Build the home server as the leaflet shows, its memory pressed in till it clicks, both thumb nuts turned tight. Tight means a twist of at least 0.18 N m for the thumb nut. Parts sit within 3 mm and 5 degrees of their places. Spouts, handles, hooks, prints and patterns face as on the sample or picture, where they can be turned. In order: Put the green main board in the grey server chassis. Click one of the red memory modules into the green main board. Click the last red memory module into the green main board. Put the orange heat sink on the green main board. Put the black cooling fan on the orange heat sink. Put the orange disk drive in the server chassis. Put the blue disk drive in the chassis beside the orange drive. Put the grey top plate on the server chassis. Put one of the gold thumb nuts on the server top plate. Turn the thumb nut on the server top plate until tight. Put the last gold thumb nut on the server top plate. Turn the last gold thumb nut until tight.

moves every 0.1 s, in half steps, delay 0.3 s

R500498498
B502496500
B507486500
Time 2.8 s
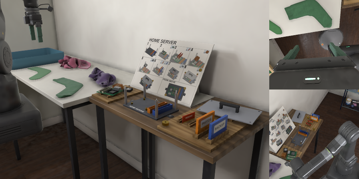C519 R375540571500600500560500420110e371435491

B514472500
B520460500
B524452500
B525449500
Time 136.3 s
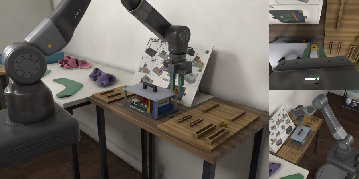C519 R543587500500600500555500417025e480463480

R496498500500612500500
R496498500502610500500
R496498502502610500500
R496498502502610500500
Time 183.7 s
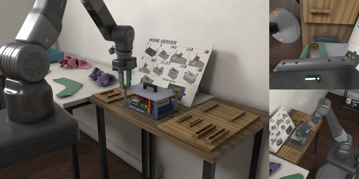C519 R488587518499600500550501587033e449449490

R498500498500394500500
R498498498500406500500
R498498498500444500500
hold
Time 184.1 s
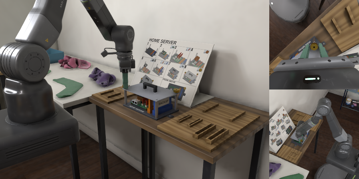C519 R488587518500600500469500595033e449449490

R498500500502498500500
R500498500502500500492
R500498498500500500500
R500498498500500500492
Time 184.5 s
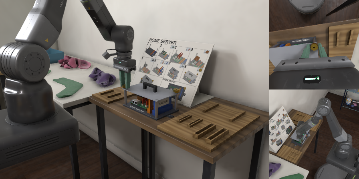C519 R488587518500600499439500579029e449449490

hold
R500498498500506500500
R500498498500540500500
R500498498500578500500
R500498498500600500500
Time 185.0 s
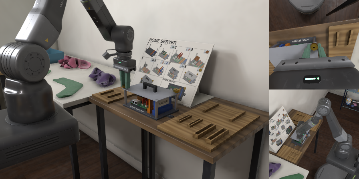C519 R488587518500600500440500580025e449449490

R500498498500608500500
R500498498500610500500
R500498498498610500500
R500498498498612500500
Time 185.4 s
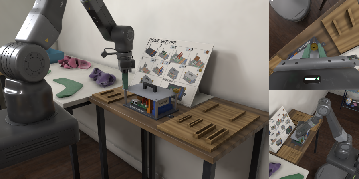C519 R488587518500600500505500600025e449449490

R500498498498612500500
R500498498498610500500
R500498498498610500500
R500498498498610500500
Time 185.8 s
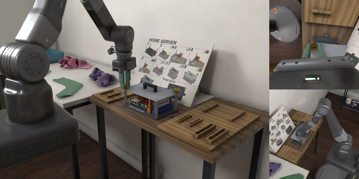C519 R488587518500600500578500563025e449449490

R500498498500610500500
R500498498500612500500
R500496498500612500500
R500496498500610500500
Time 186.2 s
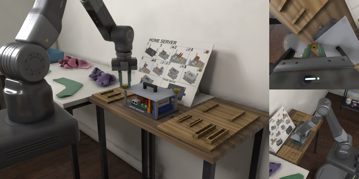C519 R488587518500600500599500485025e449449490

R500496498500610500500
R500496498500612500500
R500496498500612500500
R500496498500610500500
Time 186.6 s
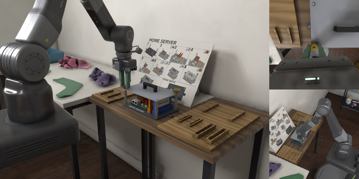C519 R488587518500600500555500417025e449449490

R500496498500610500500
R500496498500610500500
R500496498500610500500
R500496498500612500500
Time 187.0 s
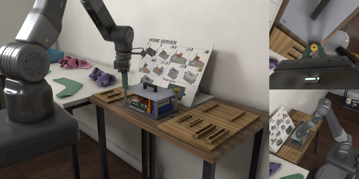C519 R488587518500600500475500403025e449449490

R500496498500612500500
R500496498500610500500
R500496498500610500500
R500496498500606500500
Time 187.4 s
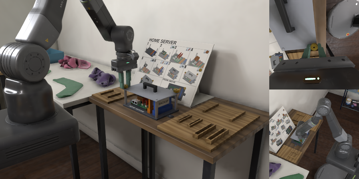C519 R488587518500600500411500454025e449449490

R500496498500594500500
R500496498500556500500
R500496498500520500500
hold
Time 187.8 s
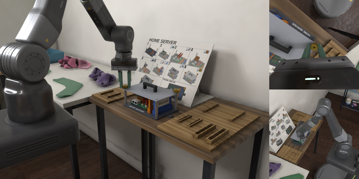C519 R488587518500600500404500530025e449449490

hold
R500496498500498500510
R500496498500498500508
hold
hold
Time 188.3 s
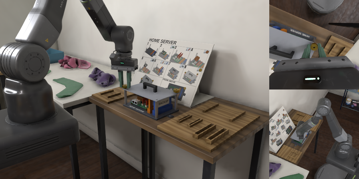C519 R488587518500600500408500538025e449449490

R498498498500492500500
R498500498500458500500
R498500498500422500500
R498498498500400500500
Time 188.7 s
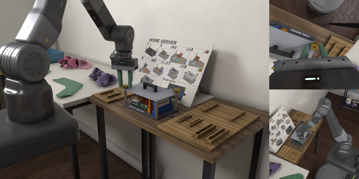C519 R488587518500600500407500536033e449449490

R498498498500392500500
R498498498500390500500
R498500498500390500500
R500498498500390502500
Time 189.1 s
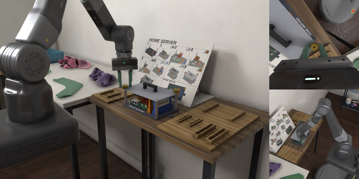C519 R488587518500600500405500468033e449449490

R500498498500390502500
R498498500502390500500
R498500500502388500500
R498500498500388500500
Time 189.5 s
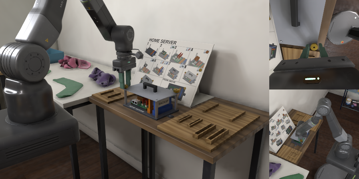C519 R488587518499600499460499408033e449449490

R500498498500390500500
R500498498500390500500
R500498498500390500500
R498498498500388500500
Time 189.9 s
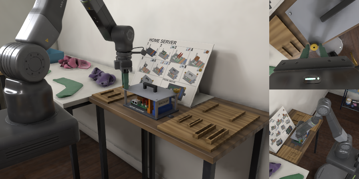C519 R488587518500600500541500409033e449449490

R498498498500390500496
R498500498500396500500
R498500498502406500500
R498498498502442500500
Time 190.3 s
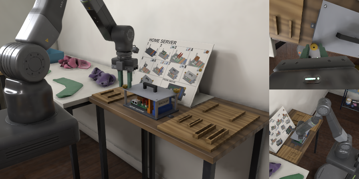C519 R488587518500600499595500469033e449449490

R500498498500480500500
hold
R498498500500500500492
R498498498
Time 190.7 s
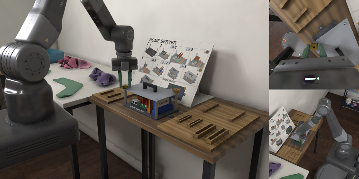C519 R488587517500600500599500514029e449449490

R500498500500502500492
hold
R500498500500506500500
R500498500500530500500
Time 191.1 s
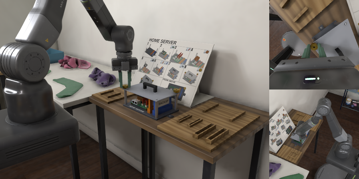C519 R488587517499600499599501514025e449449490

R500498500500560498500
R500498500500586498500
R500498500500604498500
R500498500500610498500
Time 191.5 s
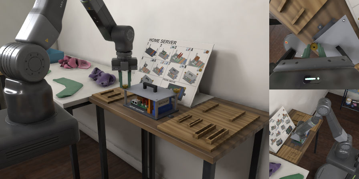C519 R488587517499600500600501491025e449449490

R500498498500610498500
R500498498498612498500
R500498498498612500500
R500498498498612500500
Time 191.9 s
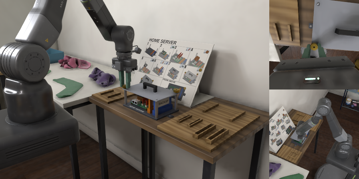C519 R488587518499600500563501423025e449449490

R500498498500614498500
R500498498500616498500
R498498498500616500500
R498498500500616500500
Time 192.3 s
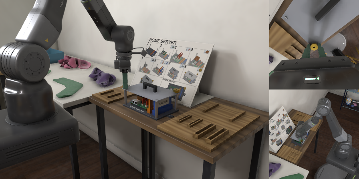C519 R488587518500600500487500401026e449449490

R498498500500614500500
R500498498500600500500
R500498498500578500500
R500498498500548500500
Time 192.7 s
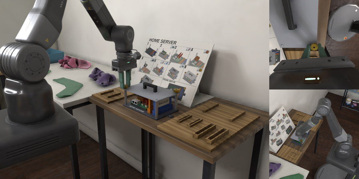C519 R488587518500600500417499444026e449449490

hold
hold
R500498500
R500498500500508498500
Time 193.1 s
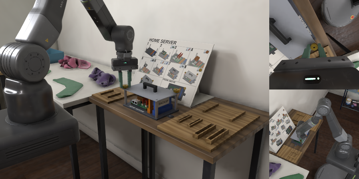C519 R488587517499600500403499476025e449449490

R500498500500532498500
R500498500500554500500
R500498500500540500500
R500498498500516500500
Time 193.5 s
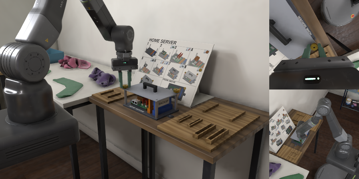C519 R488587518500600499401500486025e449449490

hold
hold
R500498498502504500511
hold
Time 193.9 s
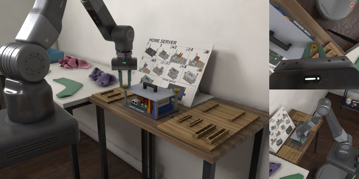C519 R488587518499600499400499502025e449449490

hold
hold
hold
hold
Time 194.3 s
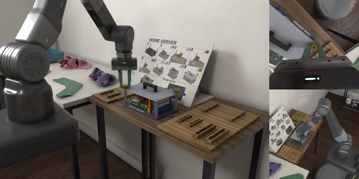C519 R488587518499600500400499503025e449449490

hold
hold
R498486498
R498472498
R498454498
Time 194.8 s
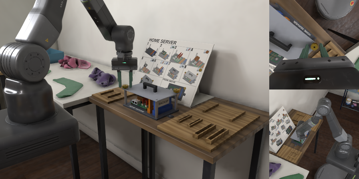C519 R488587518499600500400499504036e449449490

R498438498500500500535
R498428498
R500428500498500500540
R500438500498500500540
